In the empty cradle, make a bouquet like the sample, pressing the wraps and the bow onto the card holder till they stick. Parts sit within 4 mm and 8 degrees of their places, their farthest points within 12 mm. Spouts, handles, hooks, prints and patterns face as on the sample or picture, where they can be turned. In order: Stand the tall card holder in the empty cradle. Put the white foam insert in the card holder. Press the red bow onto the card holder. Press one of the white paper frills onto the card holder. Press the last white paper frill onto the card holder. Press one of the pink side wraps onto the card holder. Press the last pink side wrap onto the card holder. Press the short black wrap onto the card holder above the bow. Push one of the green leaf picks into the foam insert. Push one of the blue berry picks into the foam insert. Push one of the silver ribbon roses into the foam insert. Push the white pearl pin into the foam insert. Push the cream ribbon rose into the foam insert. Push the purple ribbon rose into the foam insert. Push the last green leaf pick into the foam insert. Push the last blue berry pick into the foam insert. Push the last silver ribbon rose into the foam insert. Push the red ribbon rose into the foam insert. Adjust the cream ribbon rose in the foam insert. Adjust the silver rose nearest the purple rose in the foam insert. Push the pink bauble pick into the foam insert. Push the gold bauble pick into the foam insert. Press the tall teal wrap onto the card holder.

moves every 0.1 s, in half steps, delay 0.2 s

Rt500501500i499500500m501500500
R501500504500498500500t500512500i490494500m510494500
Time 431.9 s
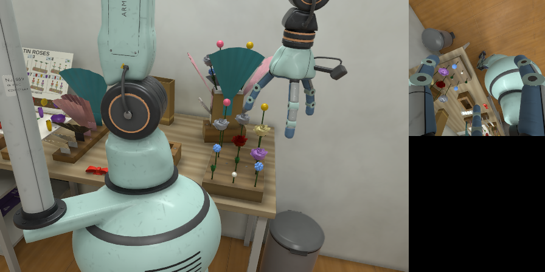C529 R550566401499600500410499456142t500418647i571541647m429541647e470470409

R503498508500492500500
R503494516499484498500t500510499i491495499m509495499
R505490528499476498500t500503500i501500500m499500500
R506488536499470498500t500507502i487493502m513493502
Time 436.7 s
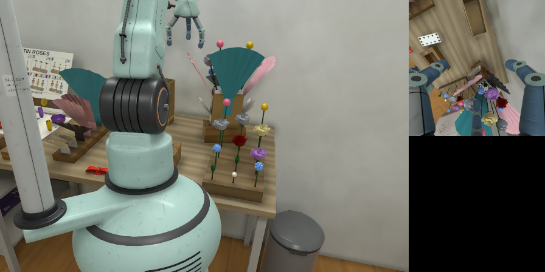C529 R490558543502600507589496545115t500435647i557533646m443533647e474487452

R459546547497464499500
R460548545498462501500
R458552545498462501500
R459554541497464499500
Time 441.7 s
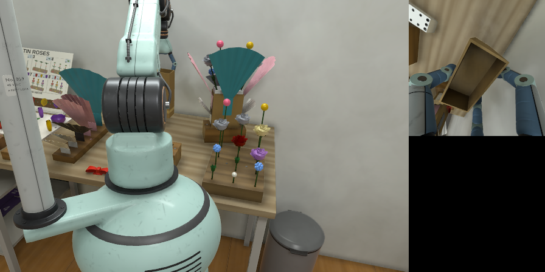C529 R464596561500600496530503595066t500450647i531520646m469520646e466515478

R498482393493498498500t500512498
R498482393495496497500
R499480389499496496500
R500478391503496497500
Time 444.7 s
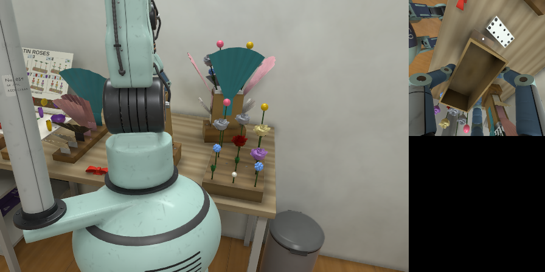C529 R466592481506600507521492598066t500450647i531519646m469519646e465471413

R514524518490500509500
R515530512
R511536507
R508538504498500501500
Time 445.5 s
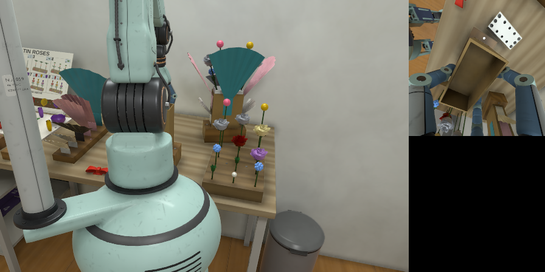C529 R470603486500600498521502598066t500450647i531519646m468519646e466475429

hold
Ri499492499m501492499
R500500500t500513499
hold
Rm500492499
hold
Rt500510499i499496499m501496499
Rt500503500i500498500m500498500
Rt500499500i501501500m499501500
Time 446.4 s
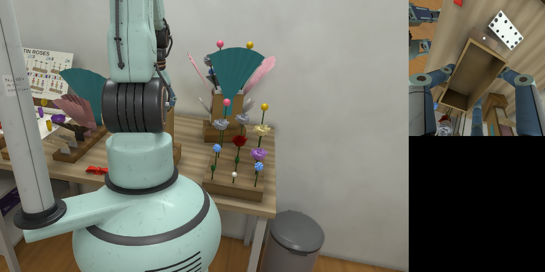C529 R470606486500600499521501598066t500450647i531519646m469520646e466476431

Rt500497500i503501500m497501500
Rt500495500i505502500m495502500
Rt500489500i518509500m482509500
Rt500492500i515508501m485507501
Rt500499500m490505500
Rt500505500i503501500
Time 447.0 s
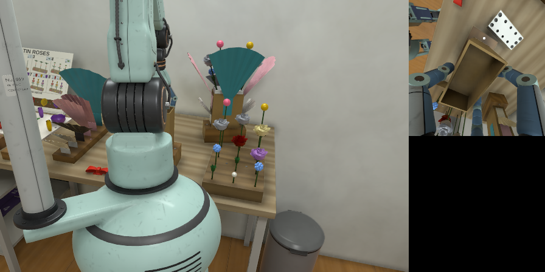C529 R470606486500600499521501598075t500445647i535521646m465521646e466476431

Ri501500500
hold
hold
R500488500
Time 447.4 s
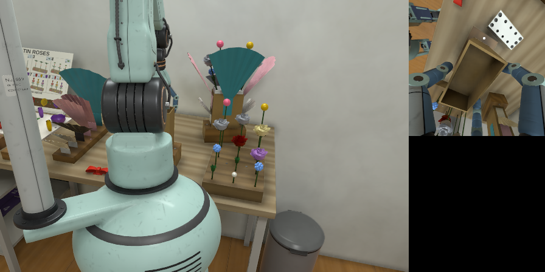C529 R470606486500600499521501598096t500442647i548528647m452527646e466476431

R500474500
R500452500
R500434500
R500432500
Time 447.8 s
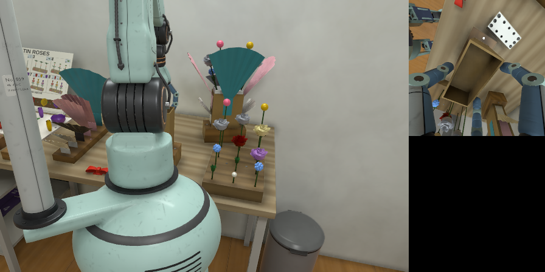C529 R470602486500600499521501598095t500444647i548528647m452528646e466475429

R500442500
R501458502
R500476500
R500490500
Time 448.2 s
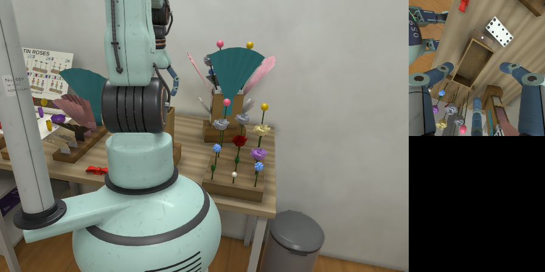C529 R470589486500600500521500598095t500444647i548528647m452528646e466472418

hold
hold
hold
B497500501
B487500504
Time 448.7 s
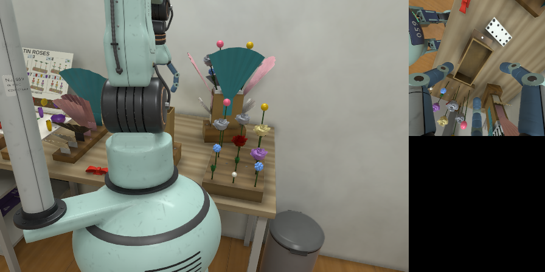C529 R470586486500600499521501598095t500444647i548528647m452528646e466471416

B473500509
B459499513
R504496492 B449499516
B442499519
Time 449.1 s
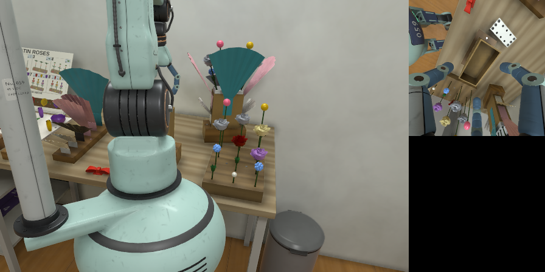C529 R471586479500600499519501598095t500444647i548528647m452528646e468471412

B440499520
B440499519
B446499517
B454499515
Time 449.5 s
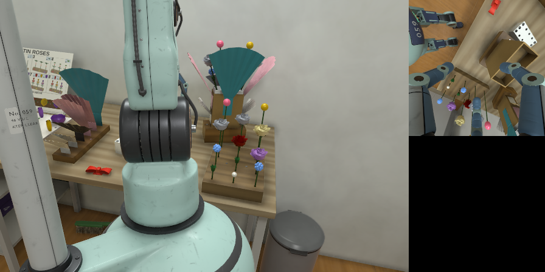C529 R480586456500600499513501599095t500444647i548528647m452528646e479472390

B466499512
B479499507
B492500503
hold
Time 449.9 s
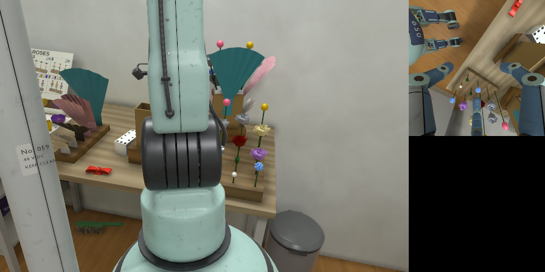C529 R487586440500600500509500600095t500444647i548528647m452528646e490472372

hold
hold
hold
hold
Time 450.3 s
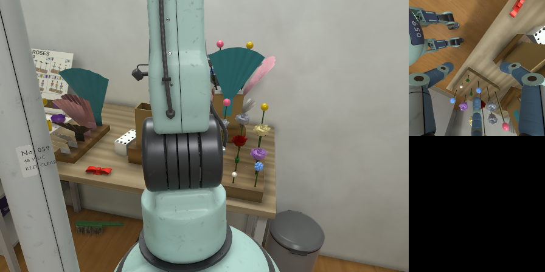C529 R486586440500600499509501600095t500444647i548528647m452528646e491471371

hold
R498500502t500499500i502501500m498501500
R496500513500496500500t500495500i505503500m495503500
R491498528500490500500
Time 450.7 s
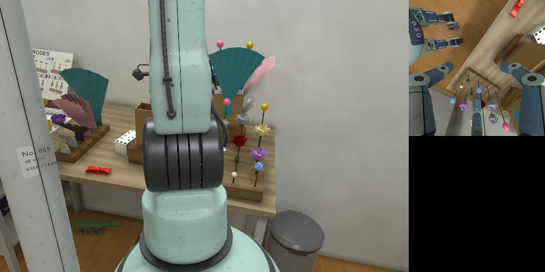C529 R486586440500600499509501600095t500444647i548528647m452528646e491471371

R482496553500480500500
R475496577500472500500
R470498592500468500500
R465496599500466500500
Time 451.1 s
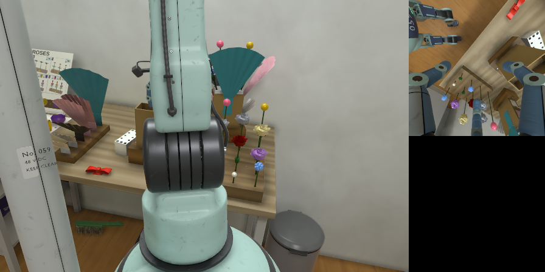C529 R484585449500600499498501600105t500439647i552530647m448530646e490473376

R463496601500466500500
R461498602502466502500
R459500602502464502500
R457504601502464500500
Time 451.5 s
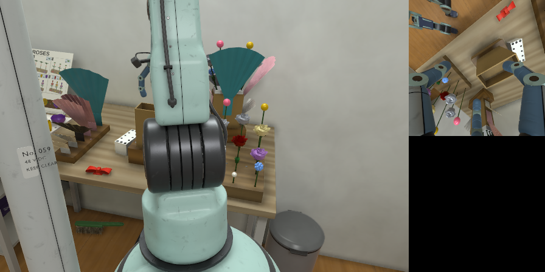C529 R476584470501600498473502596105t500439647i553531647m448530646e487479393

R456512595502464500500
R454520587502464502500
R452532575502464502500
R450546567500462500500
